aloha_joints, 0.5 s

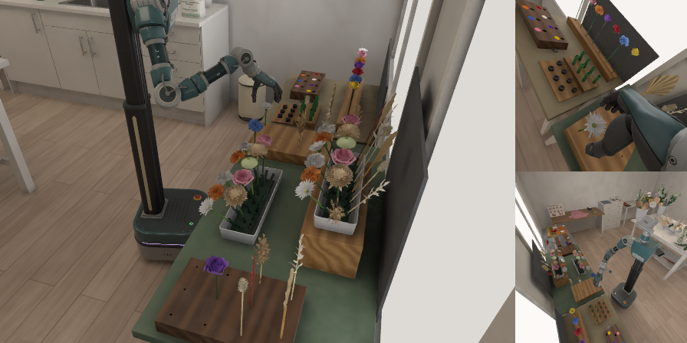R joints 12 32 -20 115 29 -76 16, 500 -146 176, -1 3 -100, 96 27 0, 78, tips 14 0 124, 21 93 125, 4 93 125, -13 94 121, -28 95 107. Torso joints 886. Base. Camera 494 -1661 893, -1 81 -59, 100 3 3
[0.210, 0.561, -0.343, 2.016, 0.499, -1.324, 0.278, 0.81, 0.014, 0.000, 0.124, 0.021, 0.093, 0.125, 0.004, 0.093, 0.125, -0.013, 0.094, 0.121, -0.028, 0.095, 0.107, 0.886, 0.000, 0.000, 0.000]

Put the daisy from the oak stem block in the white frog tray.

[0.190, 0.552, -0.352, 1.979, 0.483, -1.273, 0.266, 0.81, 0.015, 0.000, 0.124, 0.021, 0.094, 0.125, 0.004, 0.093, 0.125, -0.013, 0.094, 0.121, -0.028, 0.095, 0.107, 0.886, 0.000, 0.000, 0.000]
